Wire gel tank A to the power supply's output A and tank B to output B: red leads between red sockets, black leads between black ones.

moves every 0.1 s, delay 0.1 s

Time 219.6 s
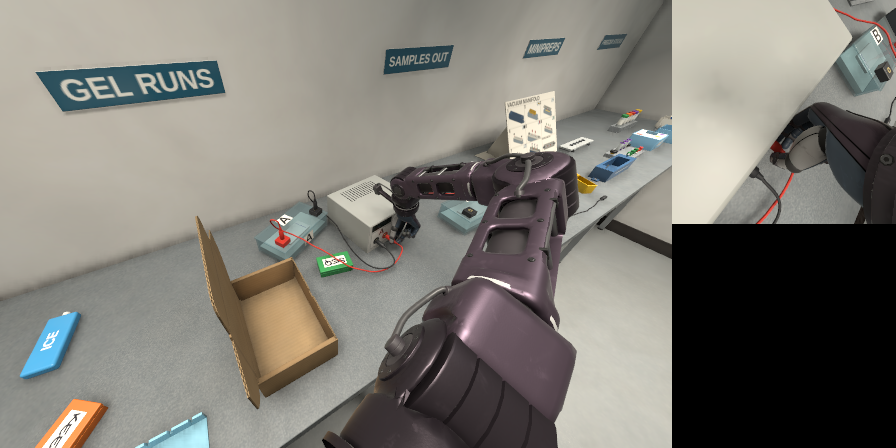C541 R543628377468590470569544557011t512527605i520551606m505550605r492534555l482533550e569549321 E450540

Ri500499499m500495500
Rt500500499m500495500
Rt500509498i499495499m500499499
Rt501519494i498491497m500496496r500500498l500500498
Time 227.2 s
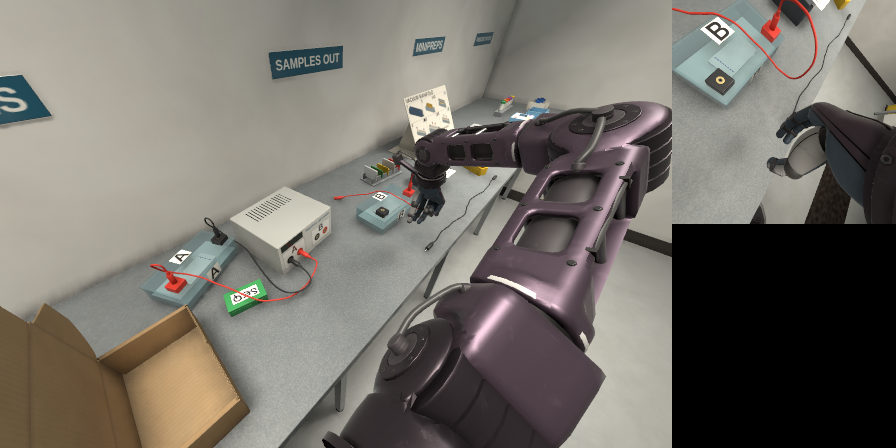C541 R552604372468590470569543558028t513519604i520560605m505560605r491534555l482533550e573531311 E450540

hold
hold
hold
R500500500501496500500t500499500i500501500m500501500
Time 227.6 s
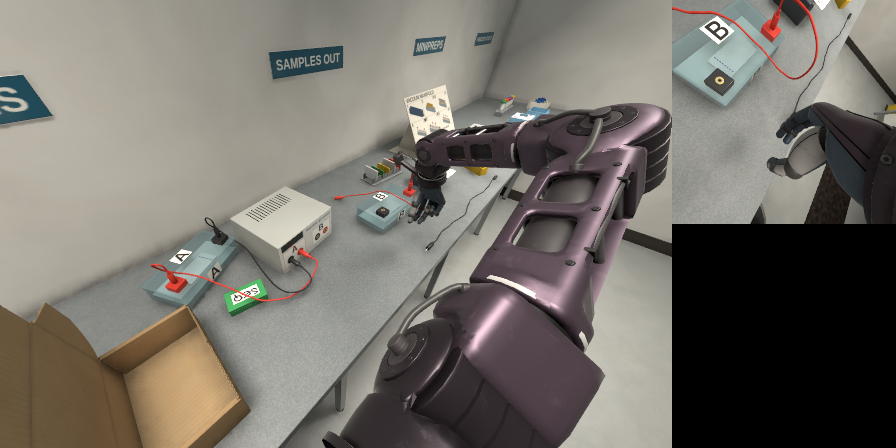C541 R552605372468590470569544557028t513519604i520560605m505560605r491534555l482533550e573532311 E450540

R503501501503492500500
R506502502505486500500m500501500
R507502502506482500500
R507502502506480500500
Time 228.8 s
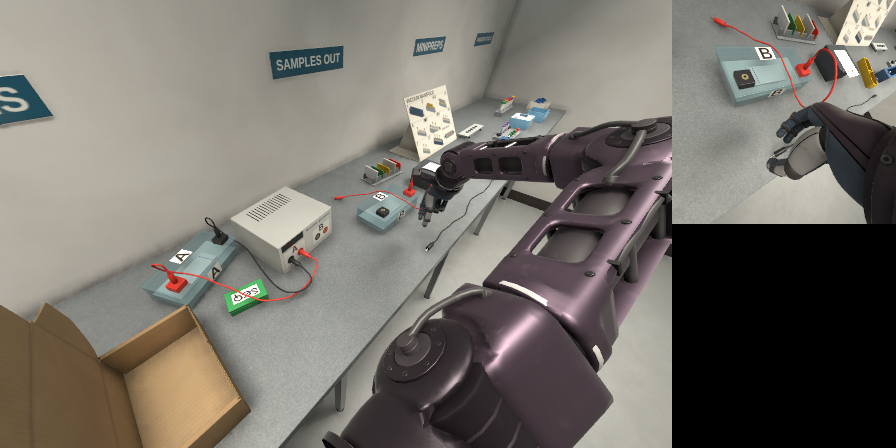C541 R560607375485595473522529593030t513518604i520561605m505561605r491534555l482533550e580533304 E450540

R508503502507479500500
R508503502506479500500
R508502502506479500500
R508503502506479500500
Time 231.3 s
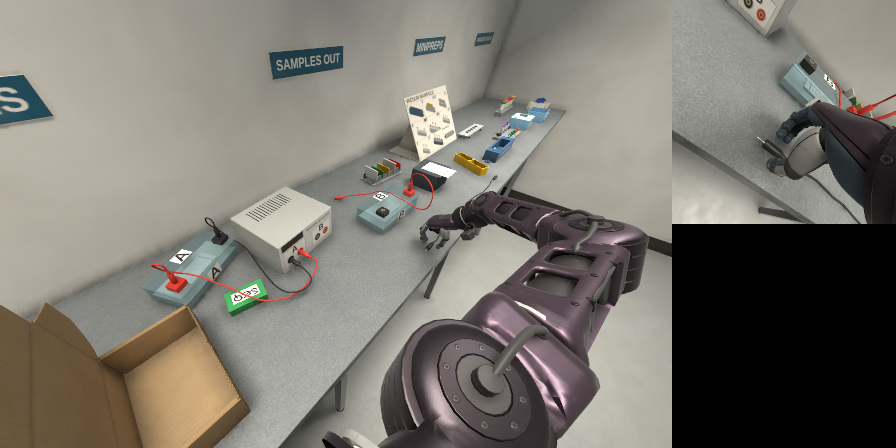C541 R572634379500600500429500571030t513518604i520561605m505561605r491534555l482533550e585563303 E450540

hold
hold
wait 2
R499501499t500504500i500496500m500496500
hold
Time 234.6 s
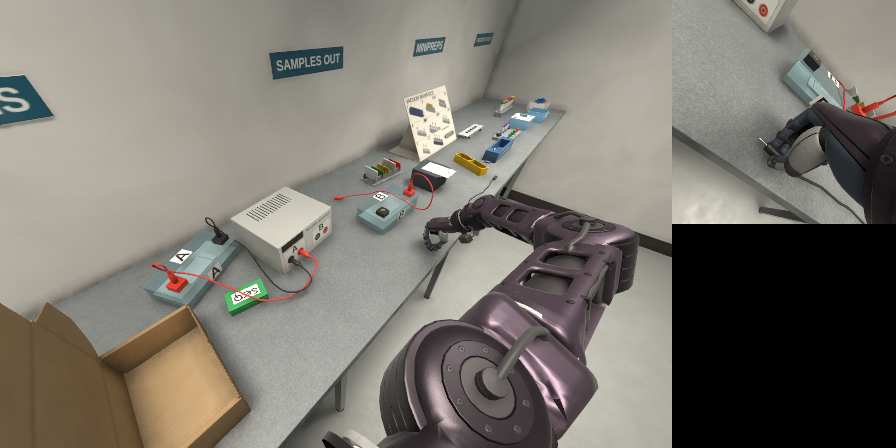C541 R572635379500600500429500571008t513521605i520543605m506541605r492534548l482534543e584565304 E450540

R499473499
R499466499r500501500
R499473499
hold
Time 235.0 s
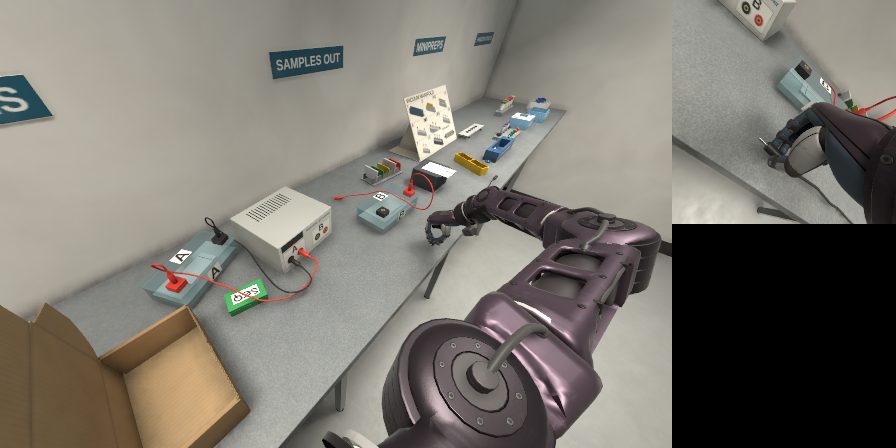C541 R572627379500600500429500571008t513521604i520543605m506541605r492535547l482535543e586561302 E450540

hold
hold
hold
hold
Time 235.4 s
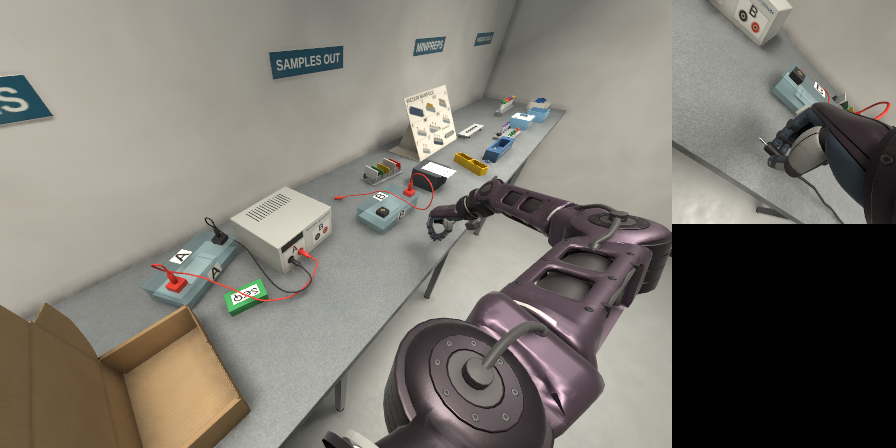C541 R572624379500600500429500571008t513521604i520543605m506541605r492535547l482535543e586560301 E450540

hold
Re500509500
Re501518497
Re501524495
Re500524495
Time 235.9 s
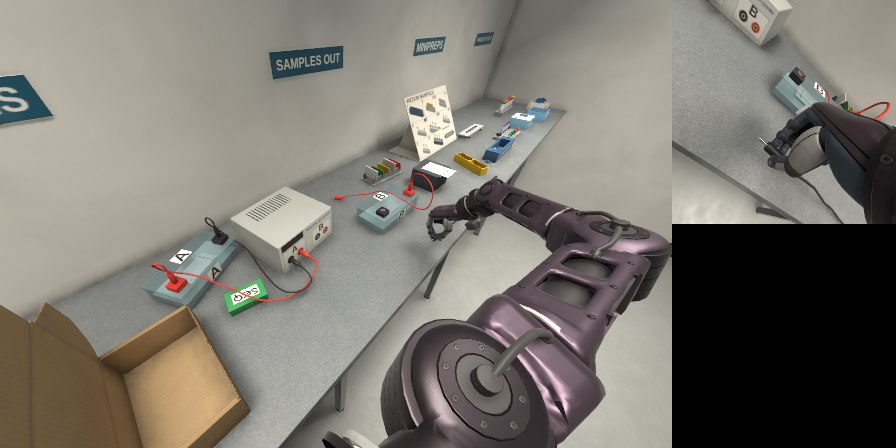C541 R572624379500600501429500571008t513521604i520543605m506541605r492535547l482535543e587562300 E450540

Re498525497
Re496527498
Re495526499
Re494524500
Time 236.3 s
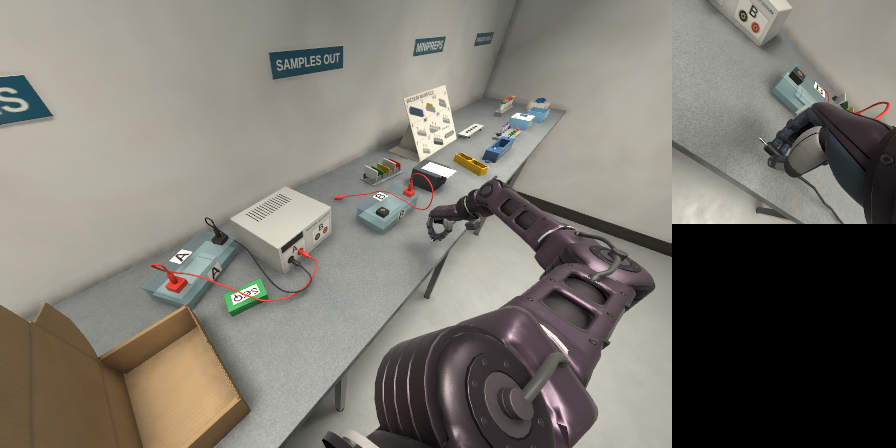C541 R572625379500600501429500571008t513521604i520543605m506541605r492535547l482535543e587572298 E450540

Rt499513497r500501499e492525501
hold
hold
hold
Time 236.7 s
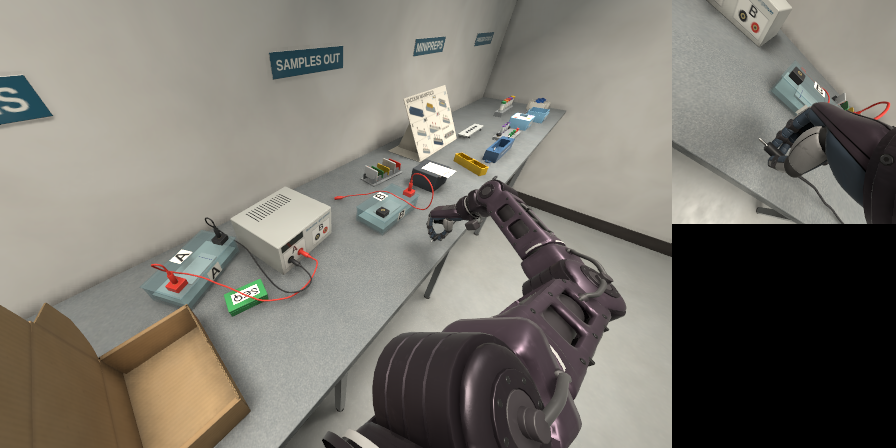C541 R572624379500600500429500571008t512521605i520543605m506541605r492536547l482535543e584581298 E450540

R493500498498503499500e499502501
R486500497496507499500
R478501496493512499500
R473501495490515500500
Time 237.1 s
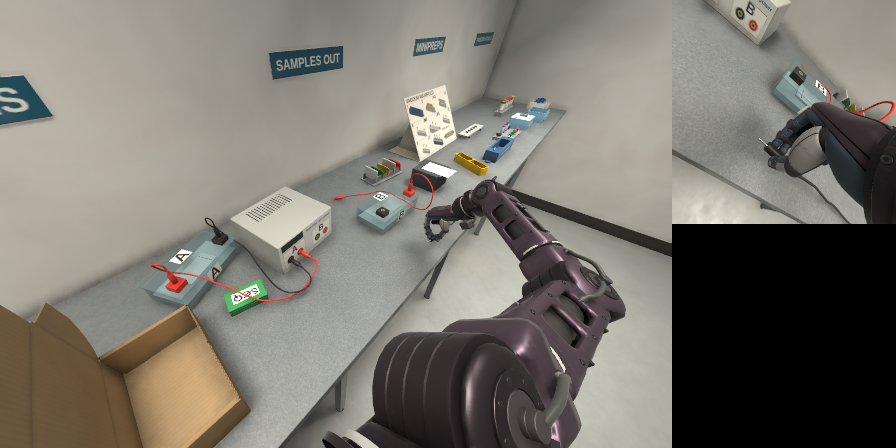C541 R569625378501600497433503575008t512521605i520543605m506541605r492536547l482535543e584581298 E450540

R470501495489517500500
R469501495488517499500
R469501495488518499500
R469502495488518499500i499497499
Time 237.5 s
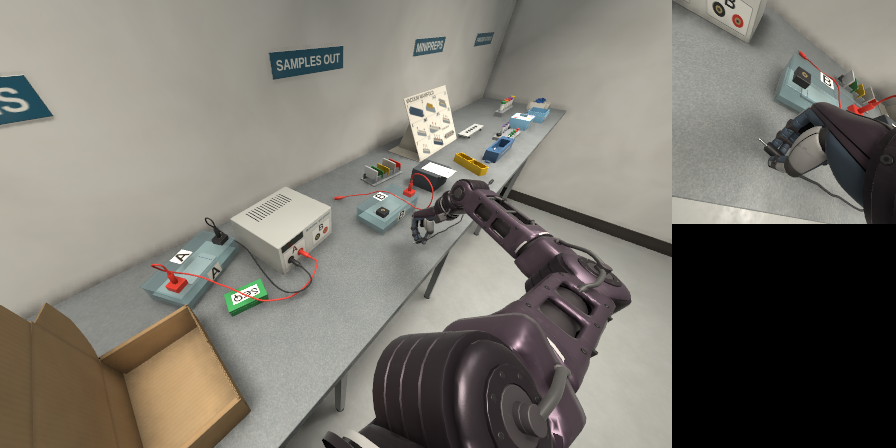C541 R559625376499599483451515586008t512521605i520543605m506541605r492536547l482535543e585578299 E450540

R469502495489518499500
R469501494489518499500
R470501494489518500500
R470501494488518500500
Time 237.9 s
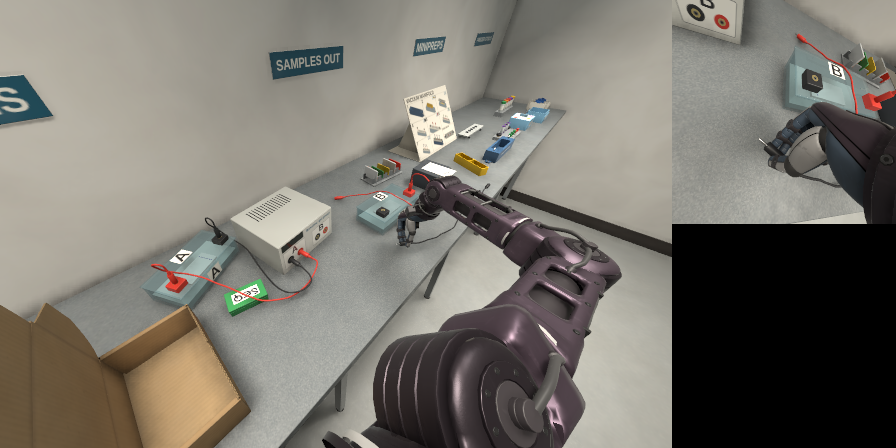C541 R548626374495595469472528592008t512521605i519543605m506541605r492536547l482535543e583574304 E450540

R470502495488518499500e488481520
R469502495488518499500e485479523
R469502494489518499500e485480521
R469501494489518500500
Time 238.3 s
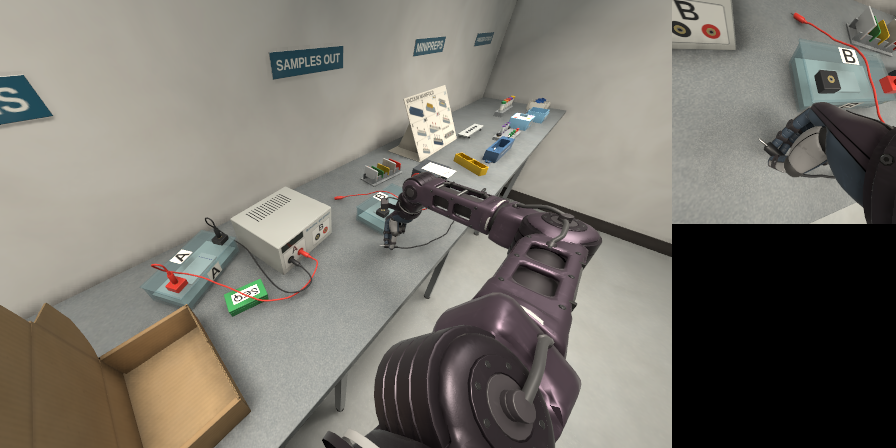C541 R536627372487589457494543590008t512521605i519543605m506541605r492536547l482535543e579568311 E450540

R470501494489518499500
R470501494488518499500
R470502494488518499500
R470502493488518499500
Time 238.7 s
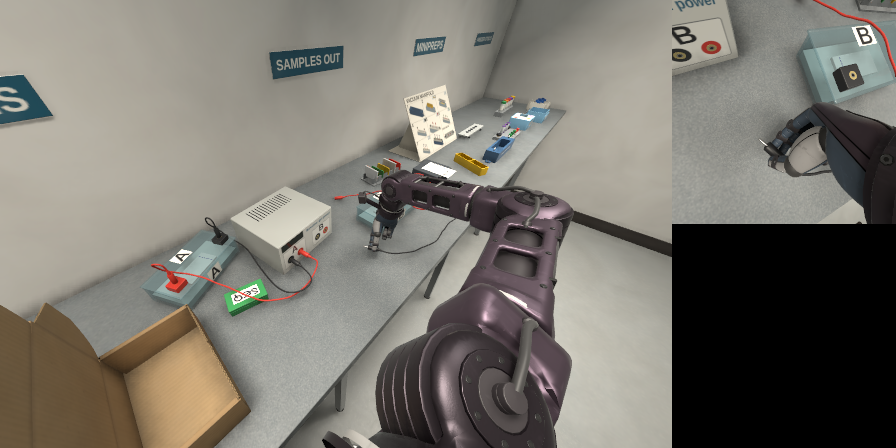C541 R525627369477582448514555582008t512521605i519543605m506541605r492536547l482535543e572563318 E450540

R471502493489517499500
R472502493489517499500
R476502494491514500500
R482501496493511500500
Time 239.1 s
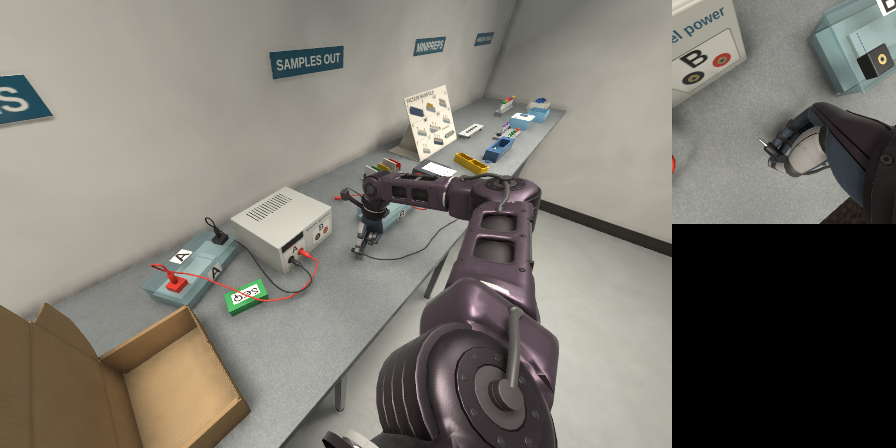C541 R514628367466575443532566568008t512521605i519543605m506542605r492536547l482535543e565560324 E450540

R490500497496506500500
hold
R499499499
hold
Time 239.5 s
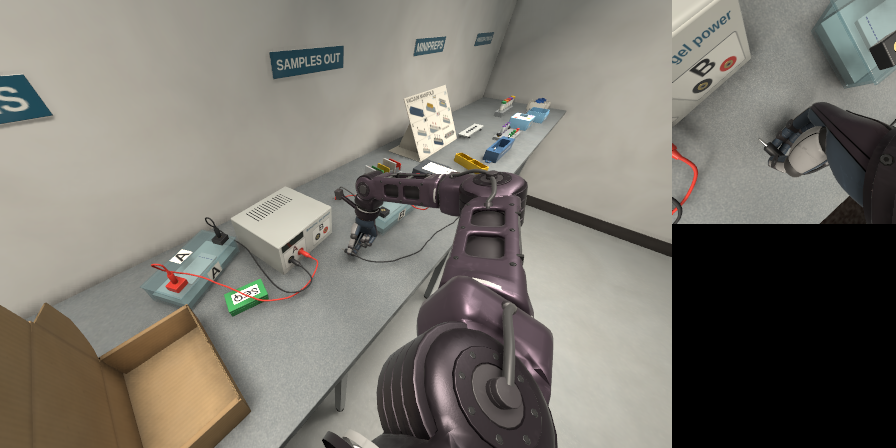C541 R511628366462572442537570562008t512521605i519543605m506542605r492536547l482535543e561559327 E450540

Rm499492495
hold
hold
R488499508501501500500
R475499516501502501500
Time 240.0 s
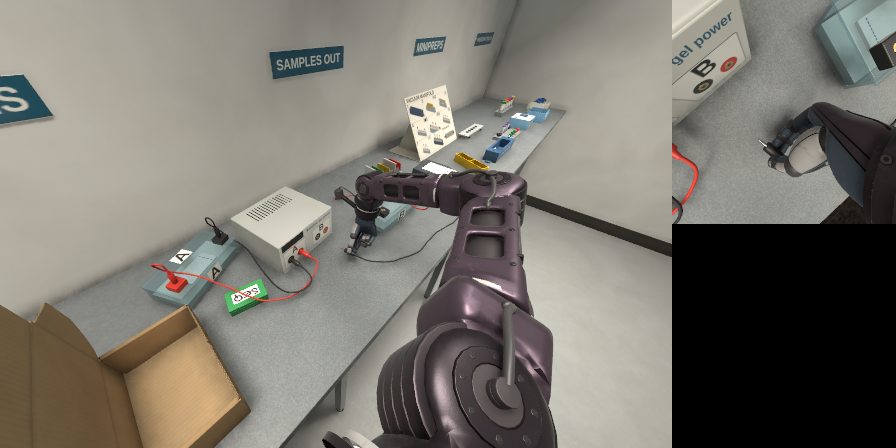C541 R510628366462572442537569562008t512521605i519543605m507541605r492536547l482535543e561559327 E450540

R466500522501503501500
R468501521501503501500
R474501517
R482502511
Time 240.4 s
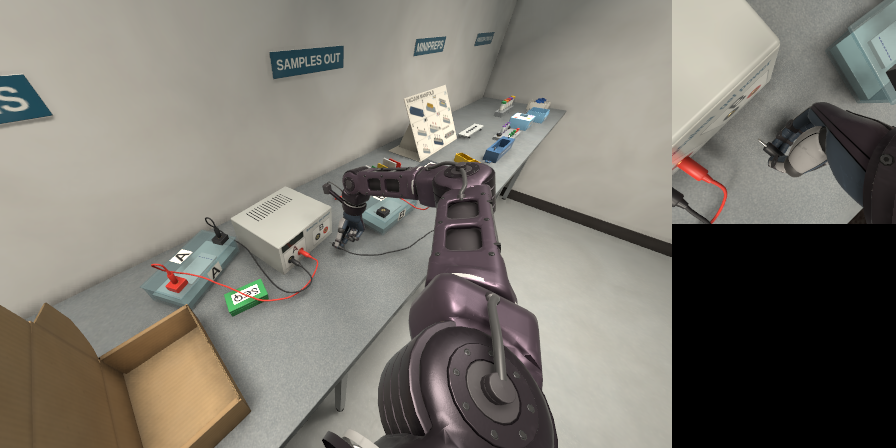C541 R502628372459572444538569561008t512521605i519543605m507541605r492536547l482535543e550558332 E450540

R490501505
hold
Rt501513497i500497499m497491495
hold
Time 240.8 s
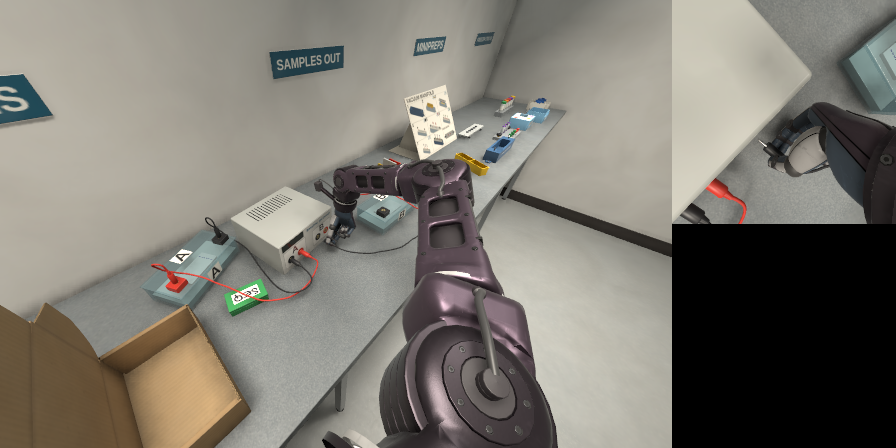C541 R496629377459572444538569561008t512521605i519543605m507541605r492536547l482535543e544558335 E450540

hold
R500500499
hold
R498500501
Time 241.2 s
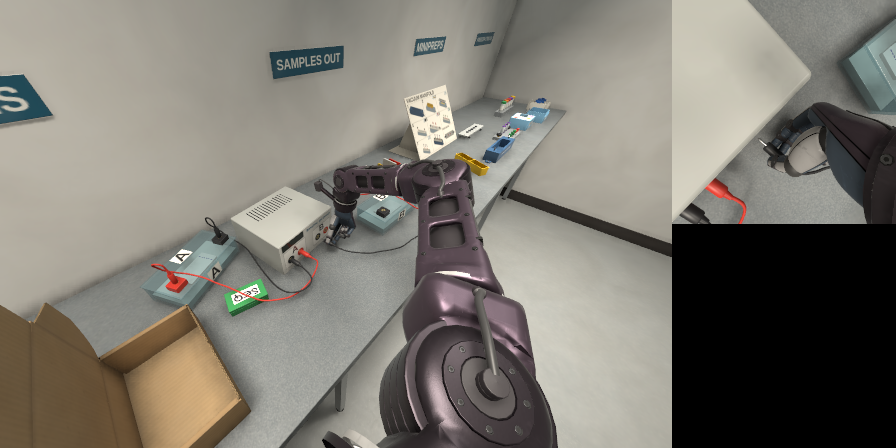C541 R496629377458572445538569561008t513521605i520543605m506541605r492536547l482535543e544558335 E450540

R495499503
R494499504
R494499504
R495499503
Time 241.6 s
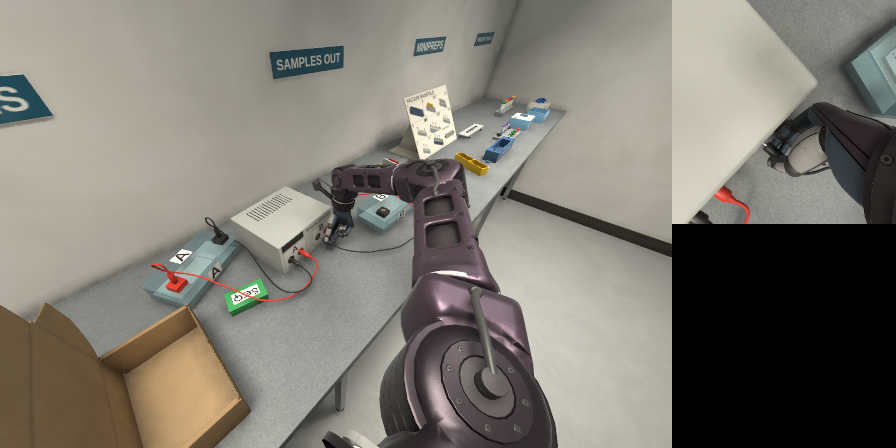C541 R494629378459572444538569561008t513521605i520543605m506541605r492536547l482535543e542558335 E450540

R493499504
R494499503
hold
hold
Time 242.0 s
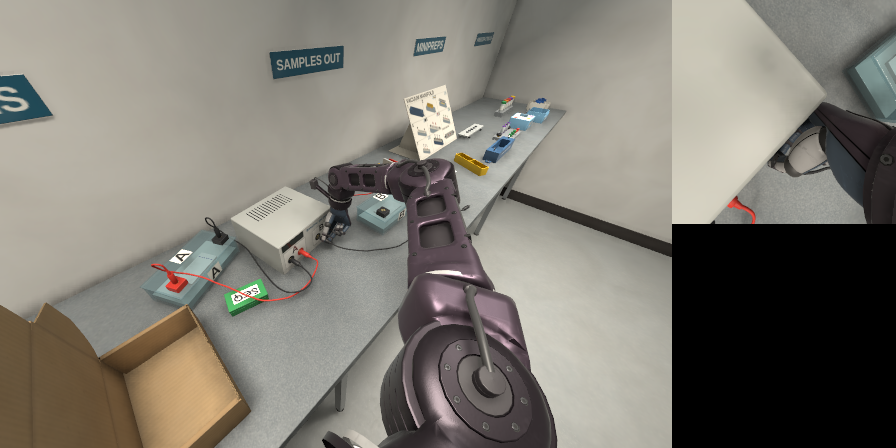C541 R492629380459572444538569561008t513521605i520543605m506541605r492536547l482535543e539558336 E450540

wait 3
R497500500t502519494i498495498m498489494
R495500501t502522493i498494497m498488493
R494500502t502524492i498492497m498487493
R494499502
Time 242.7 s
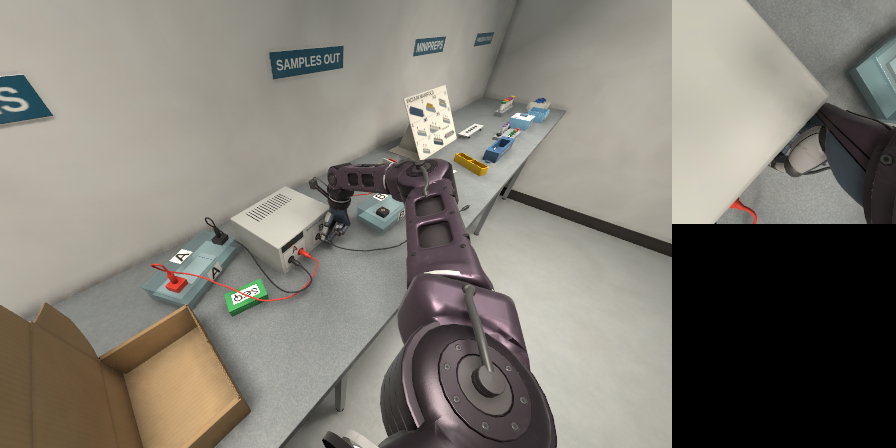C541 R491629380459572444538569561007t512522605i519542605m505541605r492536547l482535543e538559336 E450540

hold
hold
hold
R498499498t502512497i499496498m499493496
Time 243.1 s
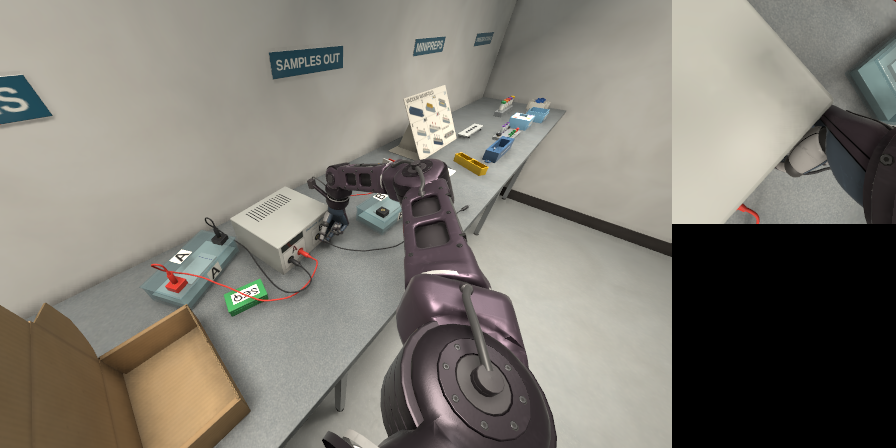C541 R491629381459572444538569561007t512522605i520542605m505541606r492536547l482535543e536559337 E450540

R499498496t500499500i500499500m500499500
R499497496t500498500i500502500m500502500
R500497496t499496500i500504500m500504500
R504497493t500492499i501514500m500515499r500500501l500500501
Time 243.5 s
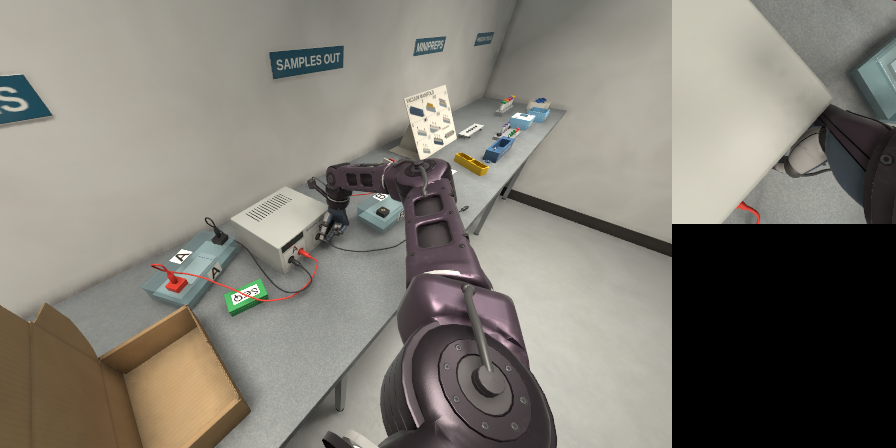C541 R491629380459572445538569561010t512520605i520544606m505543606r492536547l482535543e538558336 E450540

R508498490t500497500i501516500m500517499r500497503l500499504
R508499491t501503500i499510499m500511499r500499504
Rt501506500i499502499m500503499r500498504
Ri499498500m500498500r500499505l501499503
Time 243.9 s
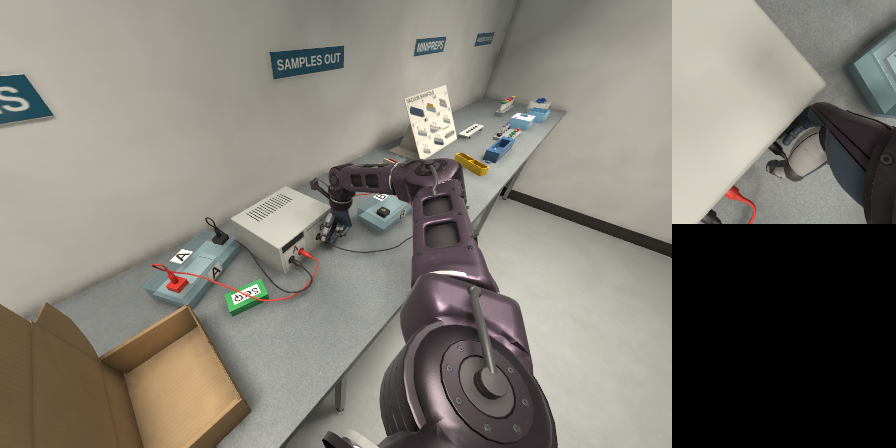C541 R493628378458572445538569561030t512516604i521559605m505559605r492534549l481534546e542558335 E450540

Rt500507500i500496500m500496500r500499505l501499504
Rt500505500m500496500
Rt500504500i500496500m500495500
Rt500504500i500496500m500496500
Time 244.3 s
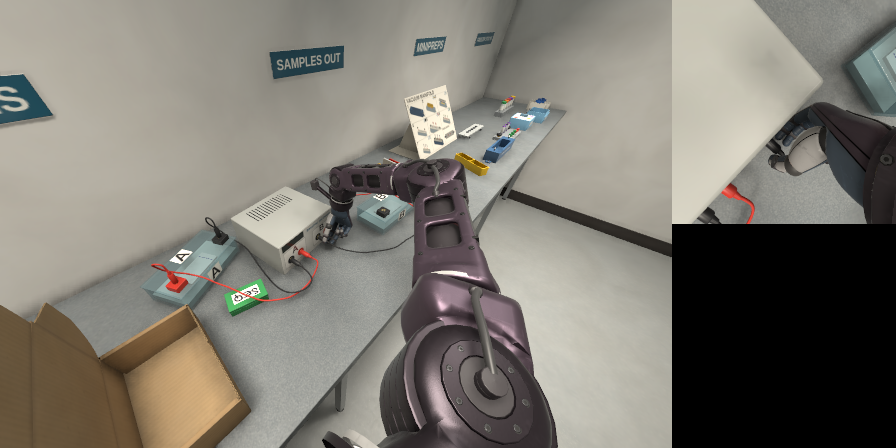C541 R493628377458572445538569561019t513524604i520555605m505555605r492533555l482533550e542558335 E450540

Rt500504500i500496500m500496500
Rt500504500i500496500m500495500
Rt500499500i500496500
R500499499t500499500i500495500m500495500
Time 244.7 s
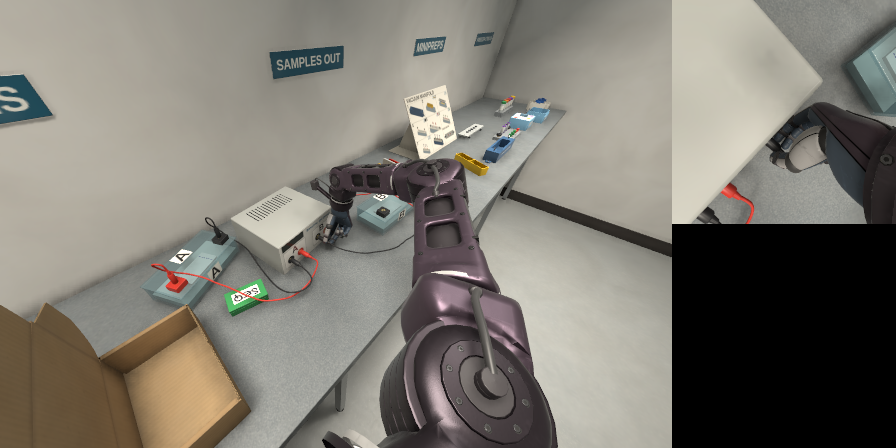C541 R493628377458572445538569561010t513527605i520551605m505550605r492533556l482533550e542558335 E450540

Ri500501500m500495500
Rm500495500
Rt500506499i499496499m500499499
Rt501514496i499492498m500497497r500500498l500500498
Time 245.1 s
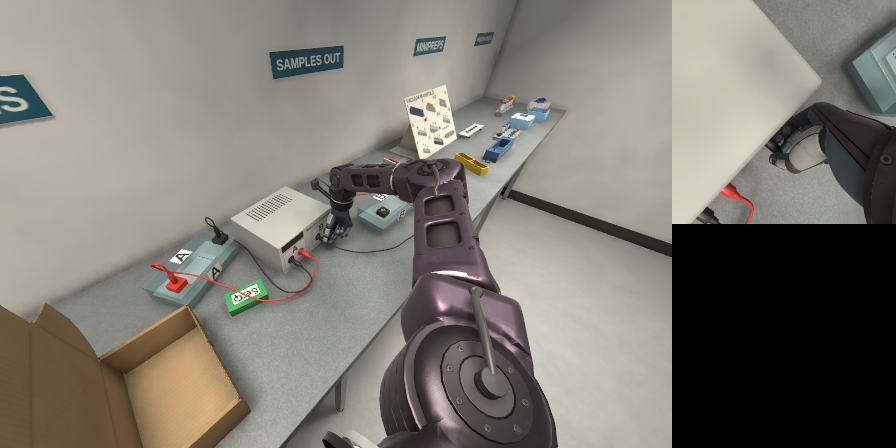C541 R493628377459572445538569561009t513525605i520550605m505545606r492533556l482533550e542558335 E450540

Rt501513496l501500498
Rt502513495i499493497m500495497r500500497l501500498
Rt502516495i498491497m499494497l501500498
Rt502517494i498490497m499493497r500500498l500500498
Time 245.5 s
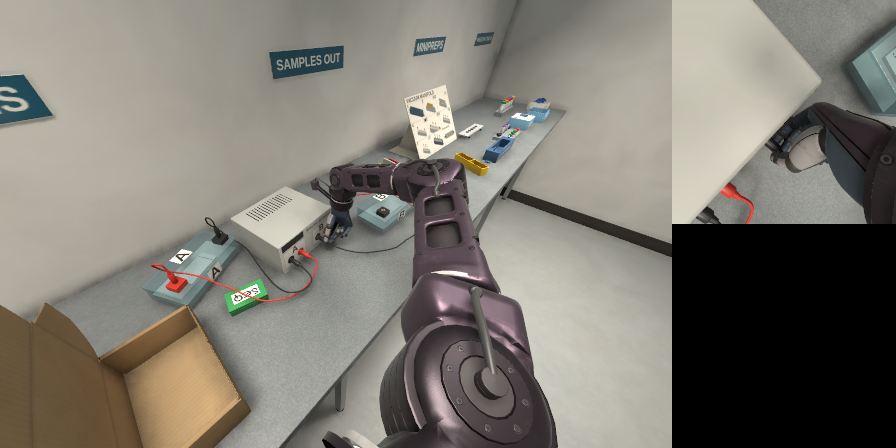C541 R493628377459572445538569561006t512528604i520548605m506545604r492533553l483533548e542558335 E450540

Rr500500498l500500498
Rt502518493i498489496m500492496r500500498l500500498
Ri497489496r500500498
Rt503519493m499492496r500500498l500501498
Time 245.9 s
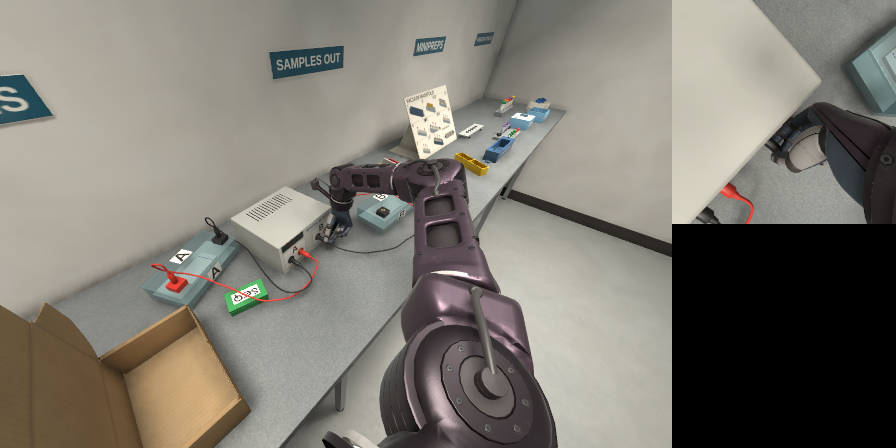C541 R493628377458572445538569561005t512529604i521548606m505545605r492533551l482533546e542558335 E450540

R492499504t503520493i497488496m499491496r500501498
R481499513t503520492i498488495
R480498513t504522491i498487495m499490495l500501499
R491499503t505526489i497486494m498489494r499501499
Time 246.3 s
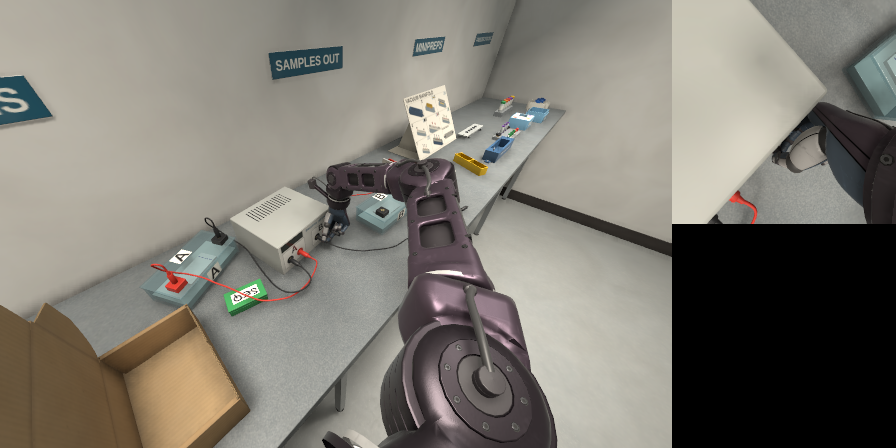C541 R491628379459572444539569561005t510528604i520547606m506544605r492534549l482534544e538558337 E450540

R497498497e507495499
R499499496l500501499
Rr500501499
hold
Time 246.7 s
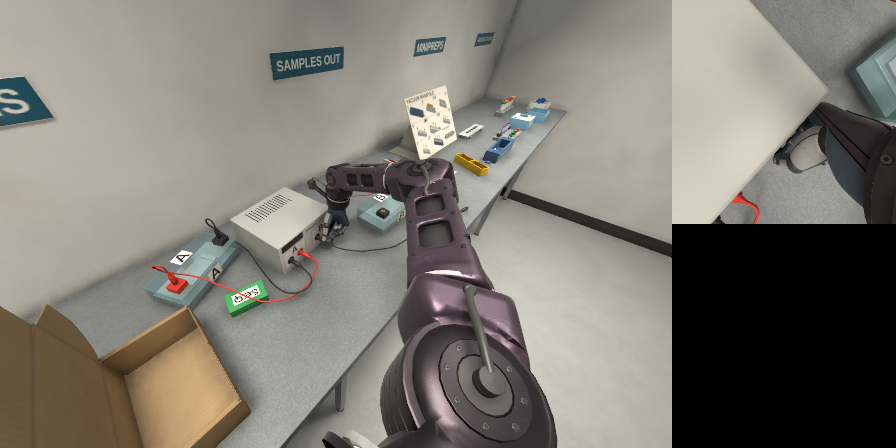C541 R491629379459572445539569561004t508528604i520547606m502543604r491535548l482535543e538558336 E450540

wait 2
R498499498
R499499497t507525490m502491495r500501500
Rt506518494i499492497m502496497r500500501l500500501
Rt505503499i500504499m502506500r500499505l501498504
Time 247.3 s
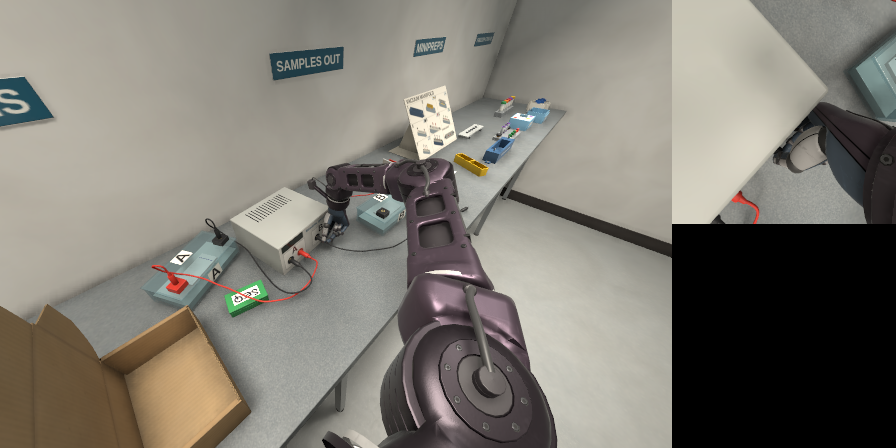C541 R491629379459572445539569561004t508528604i520547606m503543604r492536547l482535543e538558336 E450540

R499499498t504492500i501512500m501515501l501497505
Rt503490500i500511499m501516501r500499506l501498505
Rt502490501i499508500l500500503
Rt500496500i499503500m501504500r500499503l500500502
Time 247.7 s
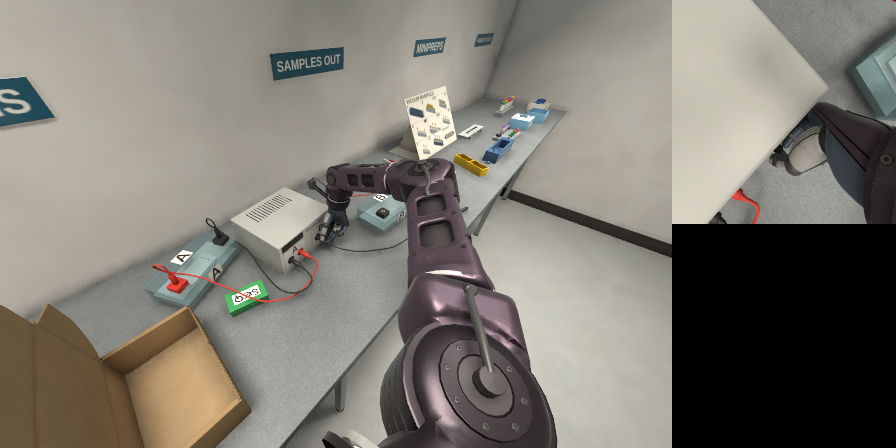C541 R491629379458572445538569561016t512525604i521555606m504553605r492535552l482533547e539558336 E450540

hold
Rt500501500m500499500r500500501l500500501
Ri500499500
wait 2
R501498499
R505490504
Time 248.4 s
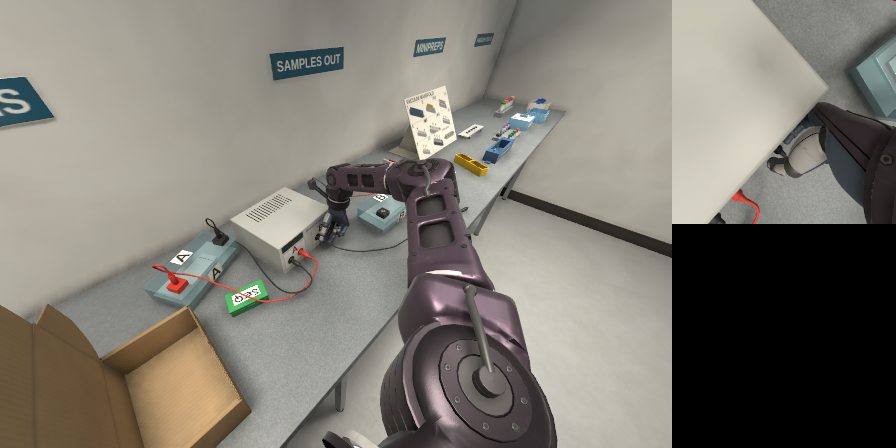C541 R491629379458572445538569561027t513519605i520559605m505559605r492534556l482533550e539558336 E450540

R511481508
R519469504
R526461496
R526462490
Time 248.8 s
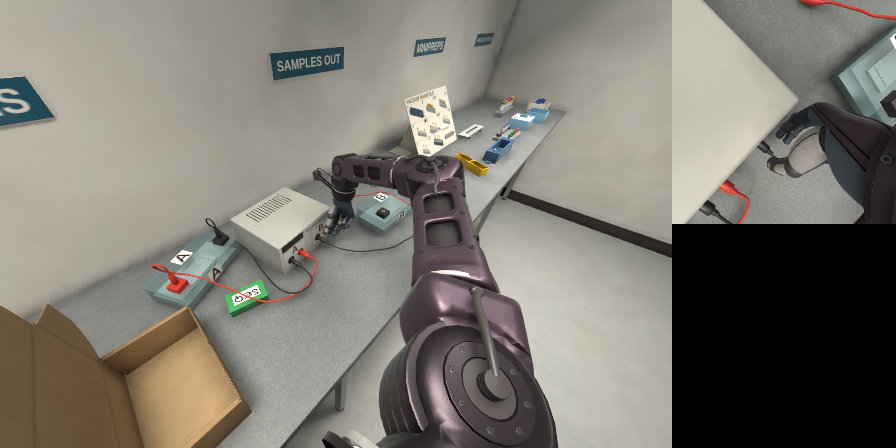C541 R495623381459572445538569561027t513519605i520559605m505559605r492534556l482533550e541557335 E450540

R523467489e526491489
R519472490e520487490
R513480493e513488493
Re506493496
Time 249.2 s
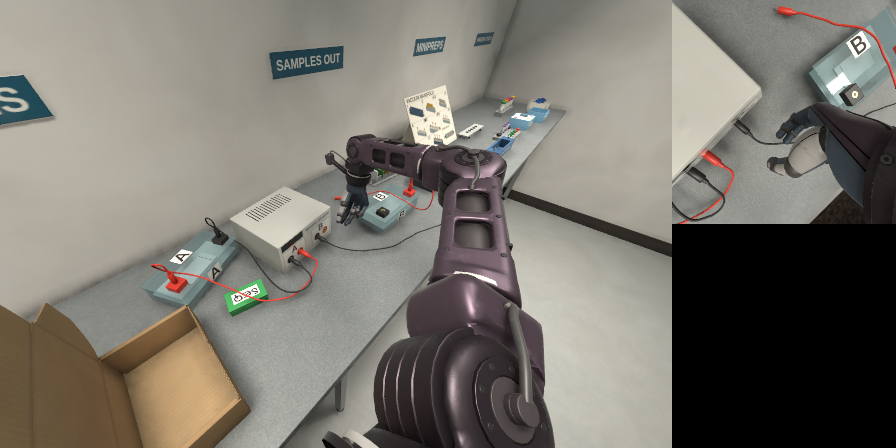C541 R504608378458572445538569562027t513519605i520559605m505559605r492534556l482533550e552552331 E450540

R501497498
hold
hold
hold
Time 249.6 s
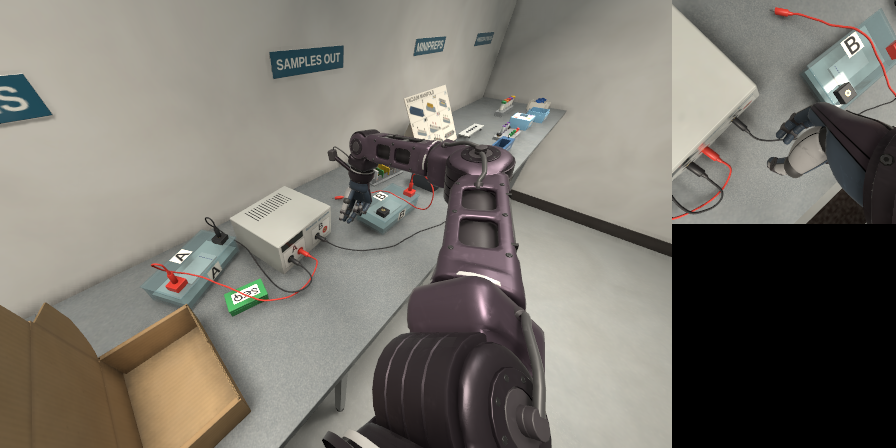C541 R505607377458572445538569561027t513519605i520559605m505559605r492534556l482533550e553550330 E450540

hold
hold
R500499499
R500499498
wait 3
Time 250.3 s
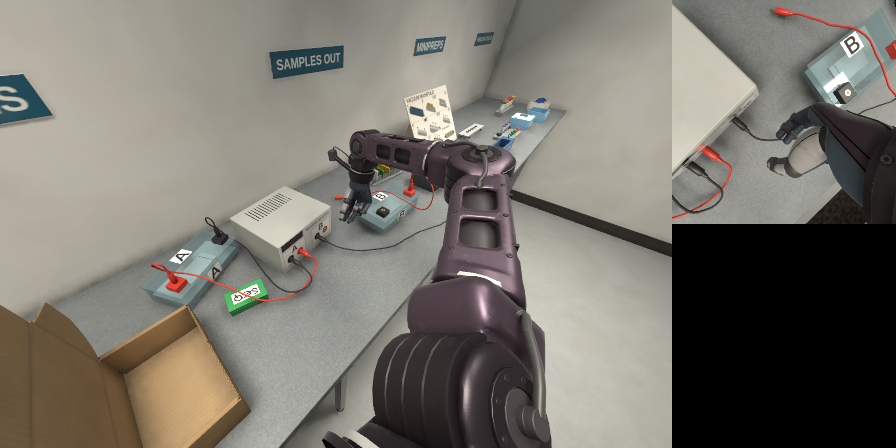C541 R505607377458572445538569561027t513519605i520559605m505559605r492534556l482533550e554550330 E450540

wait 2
R498501499501498501500
R497502499501497501500
R496504498502495502500
R495505498503494502500e502507500
R494506499504493503500e503511500
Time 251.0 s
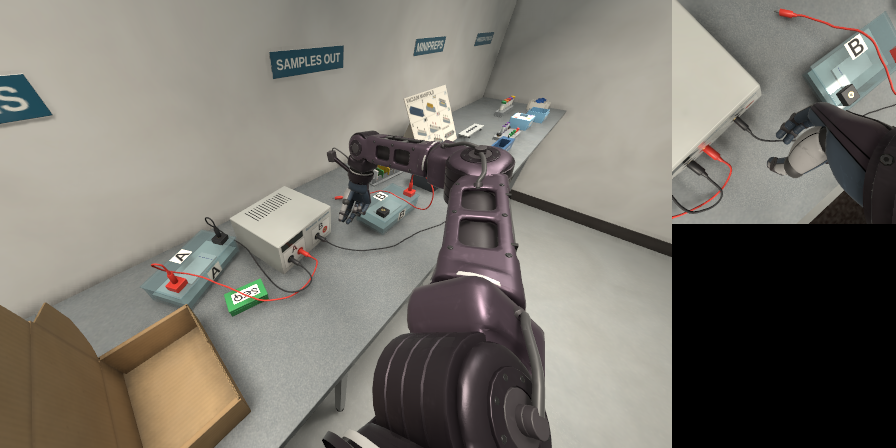C541 R505607377459572444536569563027t513519605i520559605m505559605r492534556l482533550e553550331 E450540

R495506499505492503500e503511500
R495506500506491504500e504510500
R496506500507490504500e506510499
R498505502508489504500
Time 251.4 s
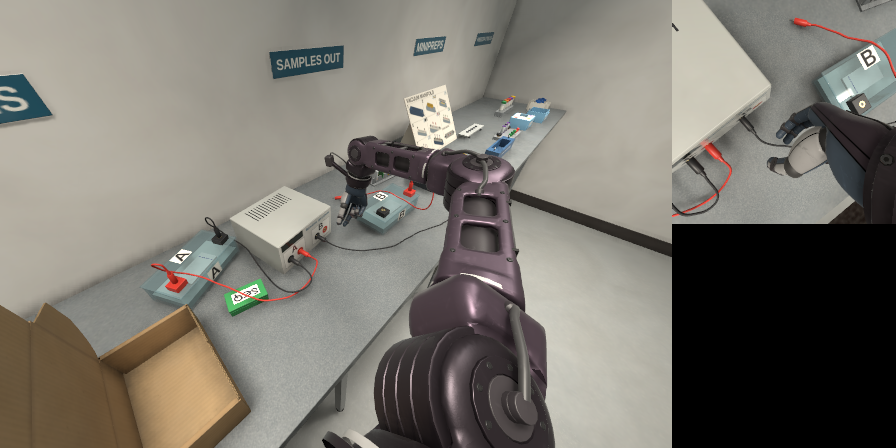C541 R503610377462574444526566571027t513519605i520559605m505559605r492534556l482533550e555554330 E450540

R500504503509489503500
R502501505510489503500
R504498507512489502500
R507495508513489502500
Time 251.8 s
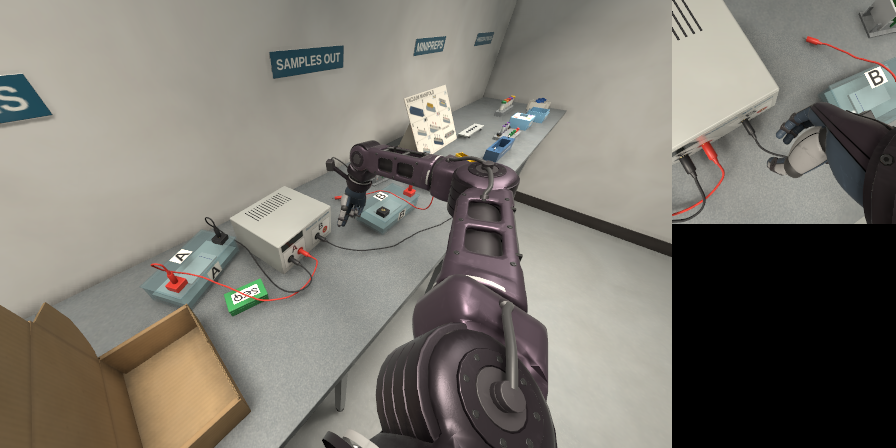C541 R503612379467579448512558580027t513519605i520559605m505559605r492534556l482533550e557556329 E450540

R510492510514489501500
R511489511516489500500e513504493
R511485513517489498500e512503492
R511481513518488497500e511503493
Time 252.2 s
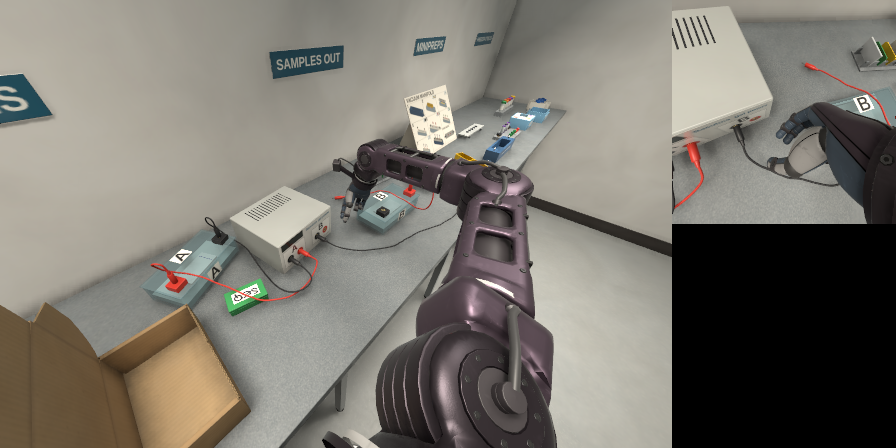C541 R506610383472587458499543590027t513519605i520559605m505559605r492534556l482533550e561557327 E450540

R511477514518488496500e510500494
R509474514518488495500e508499494
R507471514519488494500e506499496
R504470513519488493500e504499497
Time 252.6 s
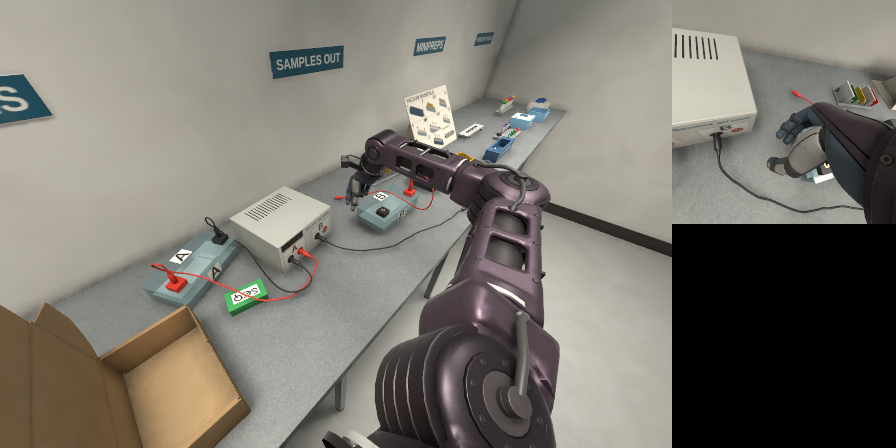C541 R511602389482595476485522597027t513519605i520559605m505559605r492534556l482533550e565558324 E450540

R502470512518488493500e502499498
R499469510517488493500e500498500
R496470509516489493500e499498501
R493471507515489493500e497498502
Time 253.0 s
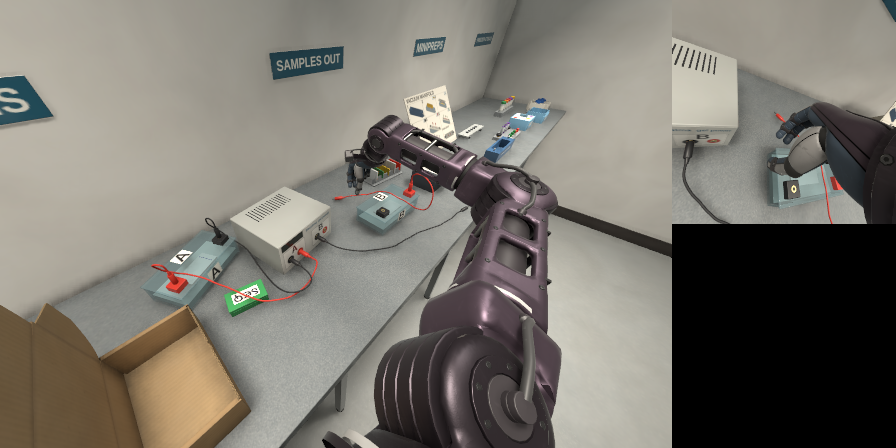C541 R513593394492600495473503596027t513519605i520559605m505559605r492534556l482533550e566558323 E450540

R491475506513490493500e497498502
R491477504511491494500e497497502
R492481503510493495500e497497502
R492485502508494496500e498498502
